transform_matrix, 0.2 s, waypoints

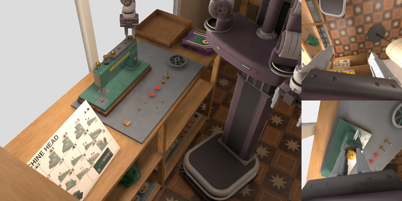R 333 -545 258, 0 -1 -100, -82 57 -1, 25. L 294 359 432, 0 0 -100, 0 100 0, 94. Base. Camera 1072 623 1230, -41 -55 -73, -80 60 -1
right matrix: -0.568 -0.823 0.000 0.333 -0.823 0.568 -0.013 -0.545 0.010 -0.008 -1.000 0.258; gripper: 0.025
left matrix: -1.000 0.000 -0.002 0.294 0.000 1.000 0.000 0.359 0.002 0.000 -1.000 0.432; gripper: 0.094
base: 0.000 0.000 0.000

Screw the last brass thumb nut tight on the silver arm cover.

right matrix: -0.884 -0.468 0.007 0.333 -0.468 0.883 -0.012 -0.545 0.000 -0.014 -1.000 0.258; gripper: 0.019
left matrix: -1.000 0.000 -0.001 0.294 0.000 1.000 0.000 0.359 0.001 0.000 -1.000 0.432
